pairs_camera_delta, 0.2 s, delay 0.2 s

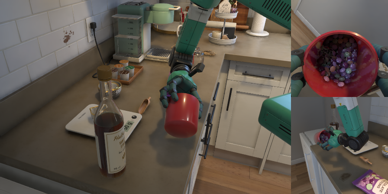R 105 35 701, -8 68 -73, -75 -52 -41, 77, tips 19 -45 147, 18 48 147, -18 48 146, -18 -46 146. Camera 1419, 0 -87 -49

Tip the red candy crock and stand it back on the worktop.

position x=+1 y=+4 z=-3 rotation rx=+13.2 ry=+13.8 rz=-10.2 grip=-14 thumb thumb_x=-1 thumb_y=+20 thumb_z=-2 index index_x=+0 index_y=-31 index_z=-4 middle middle_x=+0 middle_y=-30 middle_z=-4 ring ring_x=+0 ring_y=+30 ring_z=-4
